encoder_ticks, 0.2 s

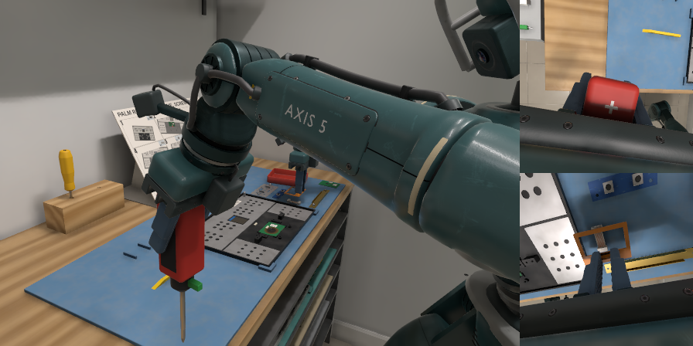R joints 73 93 -78 116 -91 85 -136, 337 -438 58, 0 1 -100, -36 -93 -1, 13. L joints 118 54 -100 103 100 -74 19, 514 215 242, 38 -22 -90, -51 -86 0, 42. Torso joints 313. Base. Camera 392 595 458, 6 -94 -33, -100 -8 5
2879,3107,1160,3372,1012,3014,504,13,3392,2667,905,3220,3191,1208,2259,42,313,0,0,2048

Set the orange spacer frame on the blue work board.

2852,3149,1144,3327,1010,2972,419,0,3393,2667,906,3219,3192,1206,2259,32,313,0,0,2048
